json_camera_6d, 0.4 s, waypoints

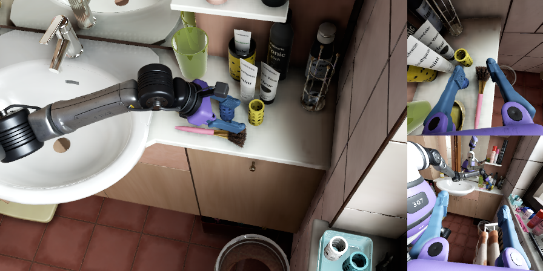R -241 560 387, 8 -84 54, 100 10 1, 100. L 67 -45 952, 76 22 62, 13 87 -48, 46. Camera 910, -7 -47 -88
{"right": {"position": [-0.241, 0.560, 0.387], "rotation": [0.060, -0.537, -0.842, 0.995, 0.099, 0.008], "gripper": 0.100}, "left": {"position": [0.067, -0.045, 0.952], "rotation": [0.641, -0.442, -0.628, 0.132, 0.869, -0.477], "gripper": 0.046}}

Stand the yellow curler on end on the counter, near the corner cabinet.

{"right": {"position": [-0.241, 0.559, 0.387], "rotation": [0.060, -0.537, -0.842, 0.995, 0.099, 0.008], "gripper": 0.100}, "left": {"position": [0.105, -0.066, 0.992], "rotation": [0.641, -0.442, -0.628, 0.136, 0.870, -0.474], "gripper": 0.046}}
